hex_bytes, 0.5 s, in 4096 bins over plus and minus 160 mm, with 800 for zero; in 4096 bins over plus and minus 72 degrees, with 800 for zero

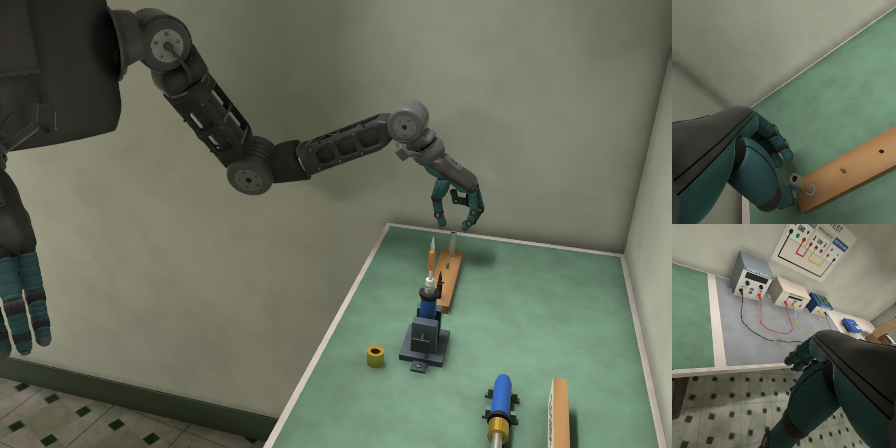R -309 347 529, 0 100 0, 53 0 -85, 96, tips 15 -12 123, 21 106 124, 4 106 125, -13 107 122. L 239 541 1137, 0 100 -1, -97 1 25, 30, tips 15 -24 124, 24 -69 126, 6 -70 126, -10 -40 66. Base. Camera 633, 0 43 90, 100 0 0

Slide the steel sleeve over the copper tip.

8008008008008008000008008008008008008008008008008008008007F780C8B97EF7F7801CC47FE7BB80180084F80080084E800800800800800800800
